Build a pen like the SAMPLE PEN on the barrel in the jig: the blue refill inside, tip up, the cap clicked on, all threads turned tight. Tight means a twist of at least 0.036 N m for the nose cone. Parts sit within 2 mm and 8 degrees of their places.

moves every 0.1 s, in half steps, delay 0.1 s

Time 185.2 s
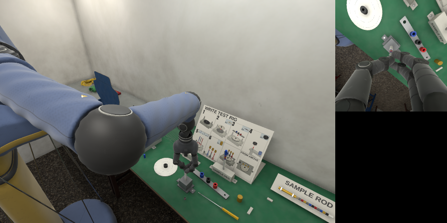C531 R512671406500600499600500495000t500498673i515510678m485506676e471546314

R489500513t500506497i500488495m500491497
Rt500503498i500490496m500494498
Rt500501499i500492497m500496499
Rt500493501i500499498m500503500
Rt500485503i500505499m500510501
Rt500485503i500505500m500513502
R496500504500500500500t500487502i500505500
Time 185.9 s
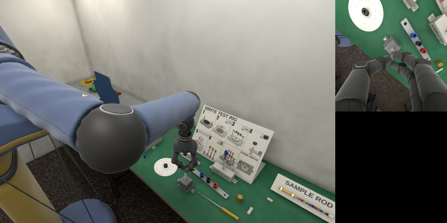C531 R511671408500600500600500496007t500485676i515515677m485513677e471547315

Rt500494501i500504501
Rt500498500i500502500
R496496498t500501500
hold
hold
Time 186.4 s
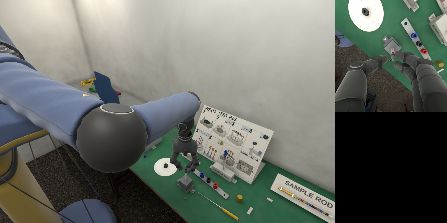C531 R511671407500600500600500495016t500480676i515519678m485518678e471547315

R498494502t500499500i500501500m500502500
R498484500500498500500t500495500i500505500m500506500
R496468500500494500500
R496452500500484500500t500496500e495484492
R494442502500472500500e495482492
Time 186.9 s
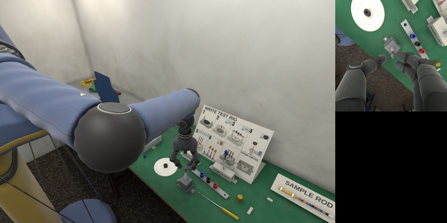C531 R511666407500600500600500502026t500475676i515523678m485523678e470545314

R491446509500460500500e498488496
R481460515500448500500e502490502
R474476524500436500500
R468488528498428500500
R464498529498426502500
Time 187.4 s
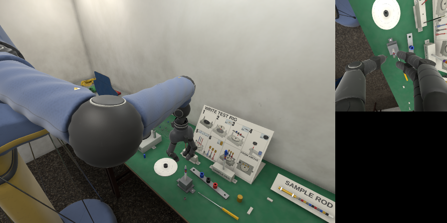C531 R507657411500600500589500546027t500475677i515524678m485524678e470542313

R466500528500426502500
R468502528500426500500e509498511
R468502528500426500500e511494515
R466502526500426502500
R468504526500426502500
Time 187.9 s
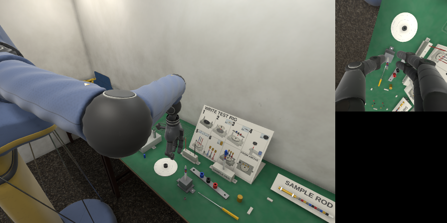C531 R497658419500600500530500595027t500475677i515524678m485524678e474542319

R468506526500426500500
R468508526500426500500
R468508526500426500500
R468508526500426502500e511500517
R468506526500426502500e511500519
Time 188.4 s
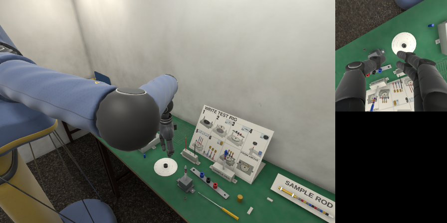C531 R490661426500600500466501594027t500475677i515524678m485524678e477543324

R468506528502426500500e509502517
R468510526502426500500e509506519
R470510524500426500500e511504521
R470508524500426500500e512504525
R468506528500426500500
